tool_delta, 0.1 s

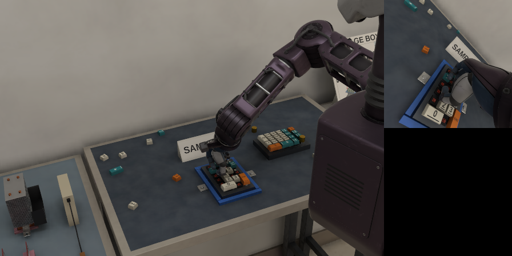R 35 726 962, 5 99 -12, -37 13 92, 10, tips 15 23 90, 15 54 91, 5 36 62, -8 33 55, -18 33 50. Base. Camera 758, -2 52 85, 100 4 0

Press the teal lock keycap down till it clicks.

R500500511500500500501t500500500i500501501m500500500r500500499l500500500 B500500500
